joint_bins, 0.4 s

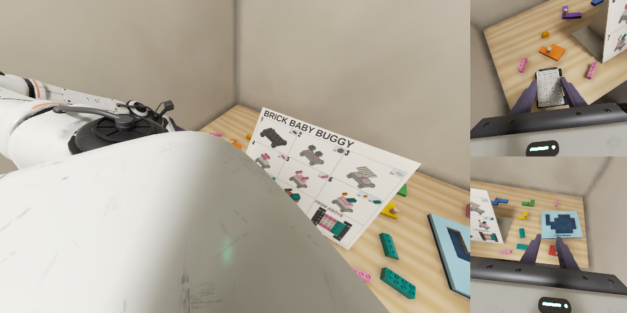R joints 105 66 -83 115 -93 70 27, 533 -233 324, 58 27 -77, 42 -91 0, 40. L joints 72 141 -113 114 -40 24 -70, 190 595 83, 65 3 -76, 4 -100 0, 63. Torso joints 373. Base. Head 63 47. Camera 107 71 541, 31 61 -73, 89 -45 0

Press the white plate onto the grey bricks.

128 128 128 128 128 128 128 80 127 119 127 126 128 122 132 105 128 128 128 128 128 128
